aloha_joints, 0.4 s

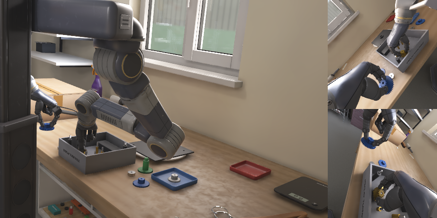R joints 25 38 -97 107 10 -75 51, 366 58 43, 0 0 -100, 85 53 0, 18, tips 15 28 125, 24 64 126, 6 58 125, -10 40 66, -21 39 59. L joints 92 45 -90 117 66 -76 -29, 381 226 109, 0 0 -100, -67 74 0, 15, tips 15 -34 124, 23 -67 125, 6 -61 125, -10 -43 56, -22 -42 51. Torso joints 552. Base. Camera -739 -602 523, 93 29 -23, 32 -94 9
[1.602, 0.778, -1.577, 2.042, 1.143, -1.330, -0.507, 0.15, 0.015, -0.034, 0.124, 0.023, -0.067, 0.125, 0.006, -0.061, 0.125, -0.010, -0.043, 0.056, -0.022, -0.042, 0.051, 0.439, 0.662, -1.691, 1.866, 0.175, -1.303, 0.883, 0.19, 0.015, 0.028, 0.125, 0.024, 0.064, 0.126, 0.006, 0.058, 0.125, -0.010, 0.040, 0.066, -0.021, 0.039, 0.059, 0.552, 0.000, 0.000, 0.000]

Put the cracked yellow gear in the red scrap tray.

[1.599, 0.780, -1.573, 2.044, 1.146, -1.333, -0.504, 0.00, 0.014, -0.040, 0.123, 0.023, -0.067, 0.125, 0.006, -0.055, 0.123, -0.010, -0.042, 0.056, -0.021, -0.041, 0.051, 0.411, 0.710, -1.617, 1.939, 0.235, -1.410, 0.890, 0.02, 0.016, 0.043, 0.121, 0.023, 0.059, 0.124, 0.006, 0.053, 0.123, -0.009, 0.040, 0.061, -0.021, 0.039, 0.056, 0.551, 0.000, 0.000, 0.000]
